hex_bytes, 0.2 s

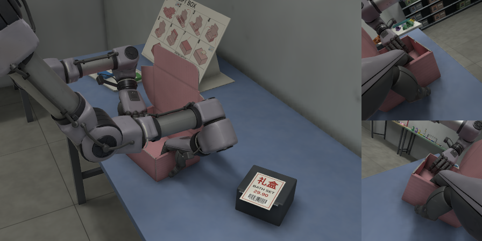R -33 784 953, -28 96 -1, -62 -18 76, 9, tips 16 35 123, 21 59 125, 5 58 124, -12 58 121, -32 65 109. L -174 784 1138, -14 95 -26, -48 17 86, 27, tips 17 -27 124, 22 -69 126, 5 -70 125, -12 -65 121, -32 -67 109. Base. Camera 802, 0 54 84, 100 0 0

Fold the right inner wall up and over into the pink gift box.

800800800800800800F0A7FE80F7FE8008008008008008008008008008017F08008038027FA800800800A018008008008058017F38008008007FA7CF8027F87E87FC800800800
